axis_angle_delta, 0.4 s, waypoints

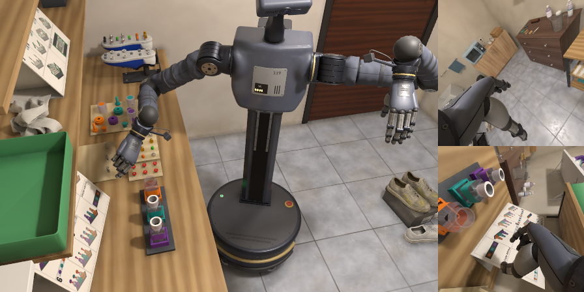R 447 -502 181, 11 -64 -76, 98 19 -1, 32, tips 14 14 124, 15 79 125, 7 43 74, -10 40 66, -22 39 59. L 421 354 471, 0 0 -100, -100 0 0, 96, tips 15 12 123, 21 -106 124, 4 -106 125, -13 -107 122, -28 -104 102. Base. Camera 1352 -9 1184, -73 -10 -68, -15 99 1

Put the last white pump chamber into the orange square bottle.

right position: -6.9 -13.1 0.5; rotation: -0.70 -0.71 -0.05 1.5; gripper: 3.2; thumb: 0.0 0.0 0.0; index: 0.0 0.0 0.0; middle: 0.0 0.0 0.0; ring: 0.0 0.0 -0.1; little: 0.0 0.0 -0.1
left position: 0.0 0.0 0.0; rotation: 0.90 -0.37 0.22 0.1
base: 0.0 0.0 0.0
